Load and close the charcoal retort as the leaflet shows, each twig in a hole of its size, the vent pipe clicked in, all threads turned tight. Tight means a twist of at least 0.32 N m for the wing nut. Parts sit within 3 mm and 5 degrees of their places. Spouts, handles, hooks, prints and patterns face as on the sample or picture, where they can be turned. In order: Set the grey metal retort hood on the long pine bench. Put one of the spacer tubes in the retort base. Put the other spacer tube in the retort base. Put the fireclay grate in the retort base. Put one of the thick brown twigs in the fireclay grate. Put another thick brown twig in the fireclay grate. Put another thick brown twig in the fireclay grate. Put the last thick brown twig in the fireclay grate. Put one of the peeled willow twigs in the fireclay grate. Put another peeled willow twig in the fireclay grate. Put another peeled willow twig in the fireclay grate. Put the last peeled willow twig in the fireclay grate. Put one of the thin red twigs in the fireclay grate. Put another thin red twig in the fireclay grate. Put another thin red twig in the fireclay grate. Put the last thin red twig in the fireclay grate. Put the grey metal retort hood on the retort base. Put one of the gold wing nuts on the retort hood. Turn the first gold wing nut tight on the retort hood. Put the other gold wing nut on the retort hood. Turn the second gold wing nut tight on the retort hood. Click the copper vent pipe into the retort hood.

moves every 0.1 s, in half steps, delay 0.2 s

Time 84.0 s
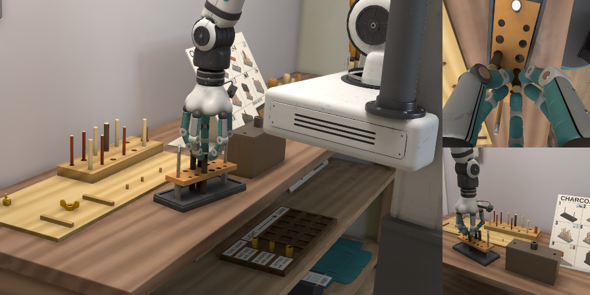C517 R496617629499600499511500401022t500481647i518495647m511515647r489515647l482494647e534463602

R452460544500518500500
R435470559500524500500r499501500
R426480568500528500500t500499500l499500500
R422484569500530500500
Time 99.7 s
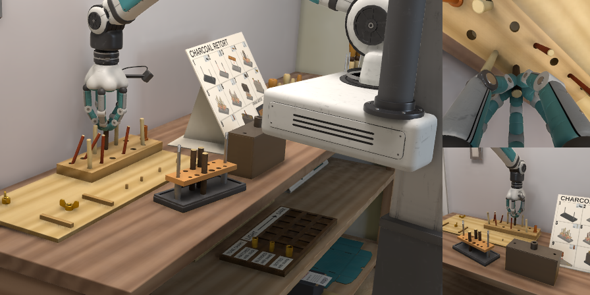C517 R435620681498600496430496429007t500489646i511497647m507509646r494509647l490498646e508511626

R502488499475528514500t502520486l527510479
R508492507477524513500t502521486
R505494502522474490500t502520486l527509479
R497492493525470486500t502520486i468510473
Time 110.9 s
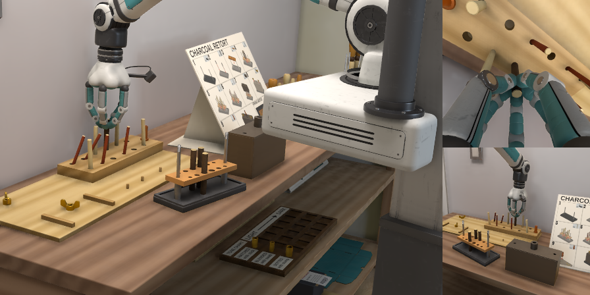C517 R436619682497600495429494430007t500489646i510496646m507509647r494510647l489497646e509511627

R506492504471532514500t503520486
R504492505505492496500t503520486
R499492494531466486500t503520487
R499490494499502503500t503520487
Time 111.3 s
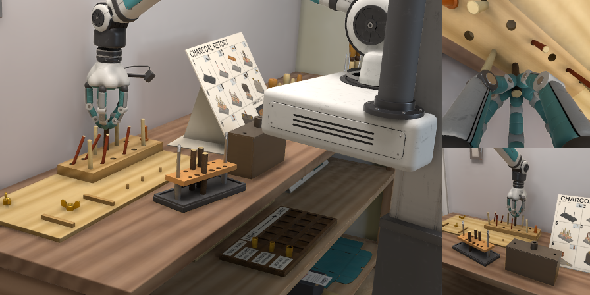C517 R436619681497600495429495429007t500489646i510497646m507509647r493509647l489497646e509510626

R505492502469536514500t502520486
R505492506498502501500t502520486
R501492497533462485500t502520486l527509479
R499490494507492497500t502520487
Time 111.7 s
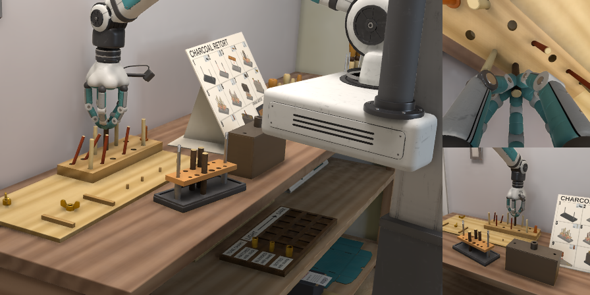C517 R436619681498600495429495430007t500489646i510496646m507509646r493509647l489497646e508510626

R503492501467536515500t502520486
R505494506487512506500t502520486
R502492499531464486500t502520486
R498490492516482492500t502520487l527508480
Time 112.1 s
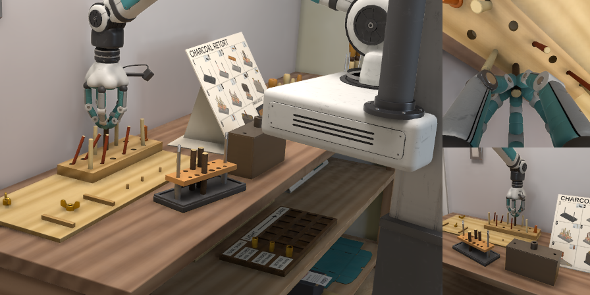C517 R435619681498600496430495429007t500489646i510496646m507509646r493509647l489497646e508510626

R502490499471532514500t502520486
R505492506482522508500t502520487m483477478l527510480
R503492501527470487500t502520486m482477477l527509479
R498490490524474489500t502520487
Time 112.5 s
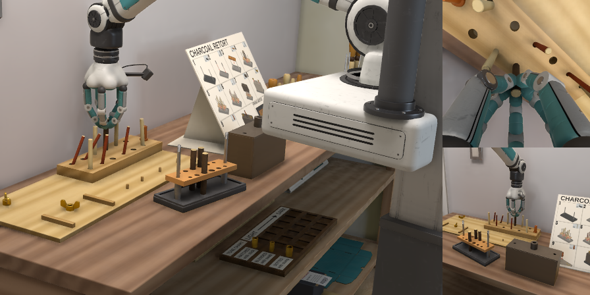C517 R435619681498600496431496428007t500489646i510496646m507509646r493509647l489497646e508510626

R503492496478524510500t502520486
R508492507467536515500t502520487
R505492506496502502500t502520487
R498490496516480492500t502520487r520475475l527507479
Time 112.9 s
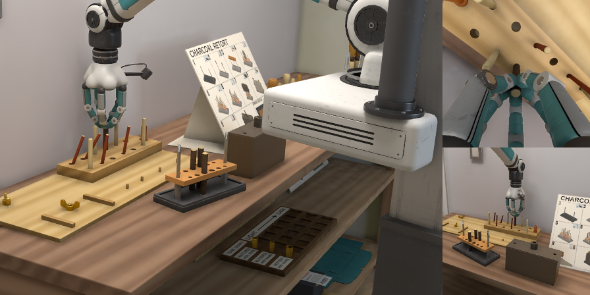C517 R435619680499600498432498427007t500488646i510497646m506509646r493509647l489497646e508510625

R498490492513486494500t502520487
Rt502520487i468510473
R503494501500498500500t502520487l527509480
Rt502520486i469510473
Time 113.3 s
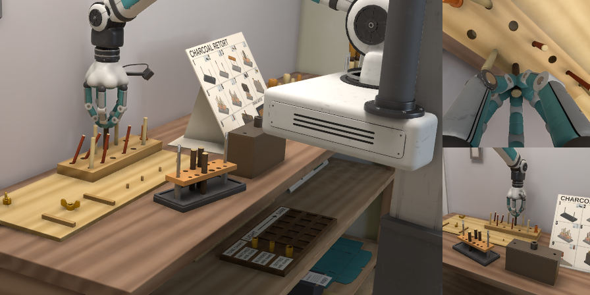C517 R435618681500600500434501425007t500488646i510497646m507509646r493509647l489497646e508509625

Rt502520487
Rt502520487
Rt502520486
Rt502520486
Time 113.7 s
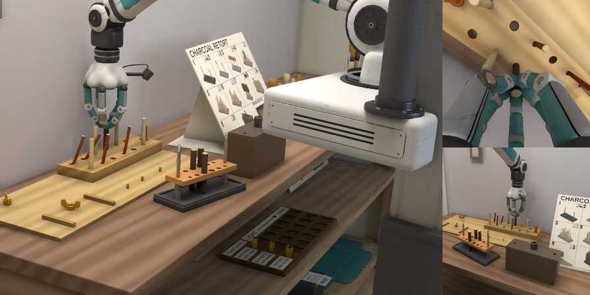C517 R435619681500600500434501425007t500489646i510497646m506509646r493509647l489497646e507510625

Rt502520487i468510473
R504492498t502520487
Rt502520486
Rt502520486
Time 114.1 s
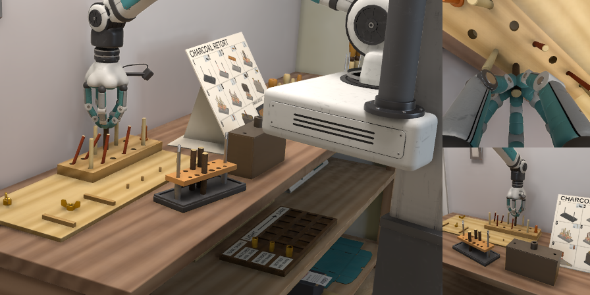C517 R435619681500600501434501425007t500489646i510497646m507509646r493509647l489497646e507510625

Rt502520487
R504492500493508503500t502520487l527508479
R506492504478524510500t502520487
R505494502491510504500t502520487
